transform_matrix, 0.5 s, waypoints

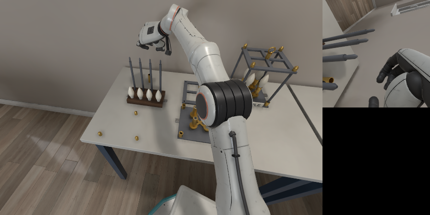R 704 594 1071, 60 18 -78, -25 97 3, 22, tips 24 36 154, 24 97 156, 9 62 105, -14 57 93, -31 56 85. Base. Head 27 49. Camera 11 194 1487, 58 29 -76, 45 -89 0
matrix: -0.757 -0.254 0.601 0.704 -0.180 0.967 0.182 0.594 -0.628 0.029 -0.778 1.071; gripper: 0.022; thumb: 0.024 0.036 0.154; index: 0.024 0.097 0.156; middle: 0.009 0.062 0.105; ring: -0.014 0.057 0.093; little: -0.031 0.056 0.085
base: 0.000 0.000 0.000
head: 0.464 0.861

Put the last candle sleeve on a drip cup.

matrix: -0.586 -0.595 0.550 0.712 -0.395 0.802 0.448 0.635 -0.708 0.045 -0.705 0.896; thumb: 0.024 0.035 0.155; ring: -0.014 0.058 0.093; little: -0.030 0.056 0.085
